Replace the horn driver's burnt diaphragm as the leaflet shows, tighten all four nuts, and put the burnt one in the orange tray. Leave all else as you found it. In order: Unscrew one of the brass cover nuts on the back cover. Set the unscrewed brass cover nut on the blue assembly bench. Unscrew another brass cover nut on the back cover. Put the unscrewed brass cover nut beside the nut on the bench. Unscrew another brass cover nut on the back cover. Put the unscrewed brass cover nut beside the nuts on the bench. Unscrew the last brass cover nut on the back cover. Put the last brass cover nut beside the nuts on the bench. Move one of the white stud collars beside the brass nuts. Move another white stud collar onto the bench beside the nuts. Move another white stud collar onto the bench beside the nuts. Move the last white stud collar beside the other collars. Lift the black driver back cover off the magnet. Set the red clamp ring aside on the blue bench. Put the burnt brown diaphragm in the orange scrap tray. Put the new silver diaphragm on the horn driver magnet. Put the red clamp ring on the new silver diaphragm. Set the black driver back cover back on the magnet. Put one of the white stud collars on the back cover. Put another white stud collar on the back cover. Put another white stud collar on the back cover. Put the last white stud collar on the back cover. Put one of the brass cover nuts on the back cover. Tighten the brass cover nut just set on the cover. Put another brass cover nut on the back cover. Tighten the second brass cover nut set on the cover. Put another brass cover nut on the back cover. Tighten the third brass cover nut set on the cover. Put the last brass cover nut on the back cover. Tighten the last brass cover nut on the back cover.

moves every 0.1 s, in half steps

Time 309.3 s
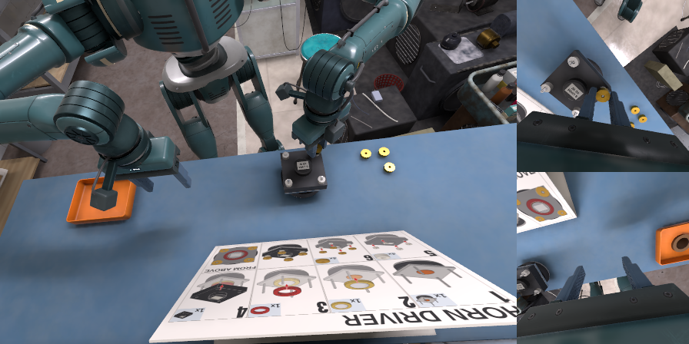C563 R444607300500600498400500495067e370559310 L520626325500600499578500562023e566580385

L500500500500518500500
L500500500500518500500
L500500500500518500500
L500500500500518500500
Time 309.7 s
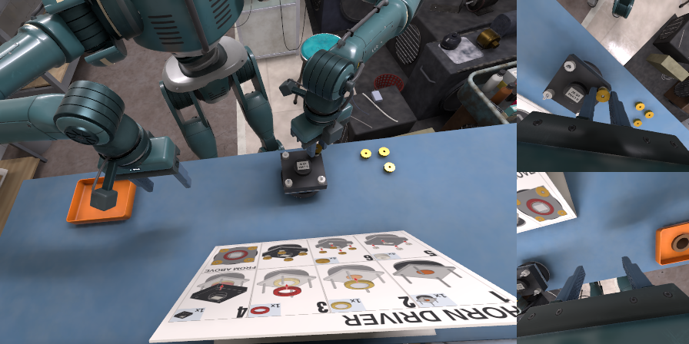C563 R444607300500600498400500495067e370559310 L520626325500600499586500551023e566580385

L500500500500516500500
L500500500500522500500
L500500500500534500500
L500500500500548500500
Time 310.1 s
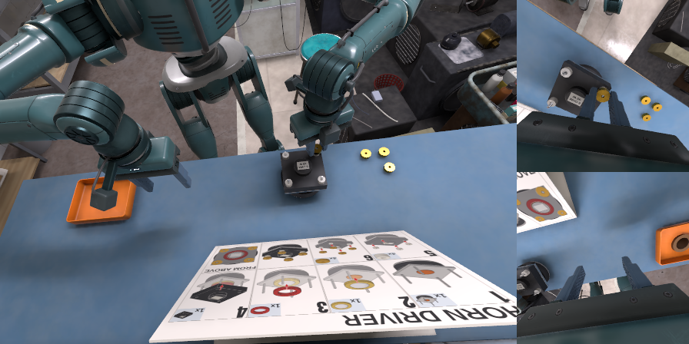C563 R444607300500600498400500495067e370559310 L520626325500600499595500532022e566580385

L500500500500554500500e501494502
L500500500500548500500
L500500500500486500500
hold
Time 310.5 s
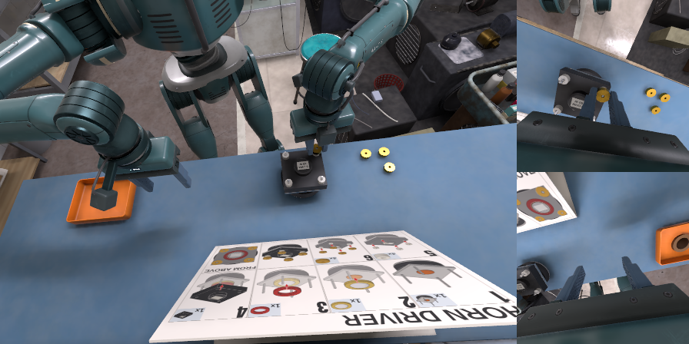C563 R444607300500600498400500495067e370559310 L520626325500600499598500522022e566580385

hold
L500500500500498500500
hold
L500500500500498500511
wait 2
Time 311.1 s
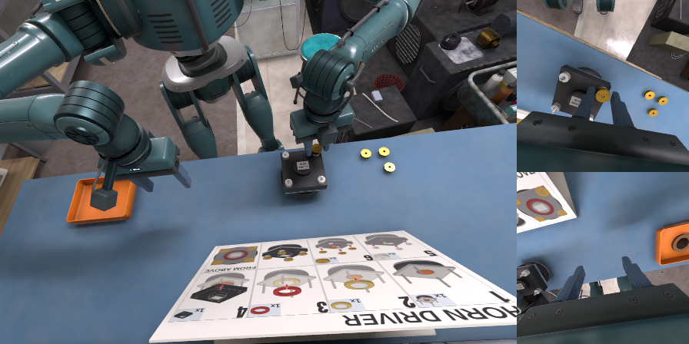C563 R444607300500600498400500495067e370559310 L520626325500600499597500523033e566580385

hold
L500496500
L500488500
L506480501500492500500
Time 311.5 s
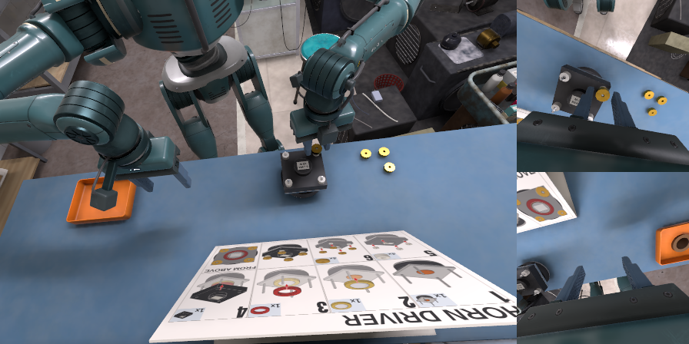C563 R444607300500600498400500495067e370559310 L521625325500600499597500524033e566579385

L518480503500470500500
L538484505500442500500
L559490509500416500500
L574496512500398500500
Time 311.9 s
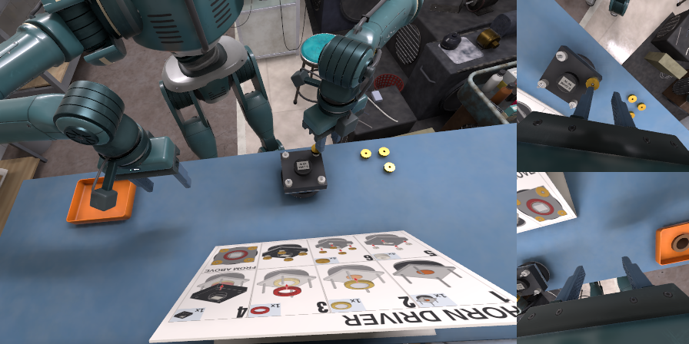C563 R444607300500600498400500495067e370559310 L528622326500600499580501560033e568578389

L581502514500390500500
L580508513502390499500
L573522511502390499500e515506534
L559538509500390500500e512508531
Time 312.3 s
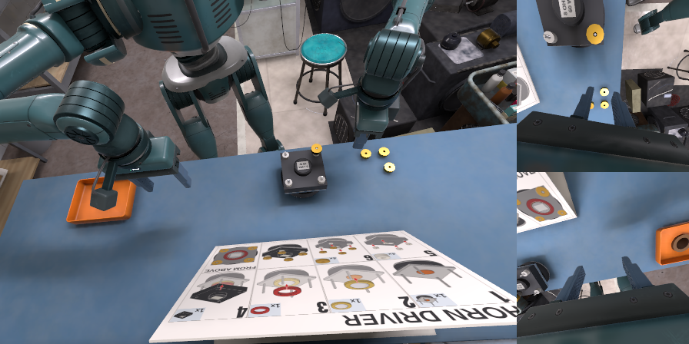C563 R444607300500600498400500495067e370559310 L545624329500600500510500599033e573579398

L543550509500390500500
L531556506500388500500
L518554503502390499500
L508546501502394499500
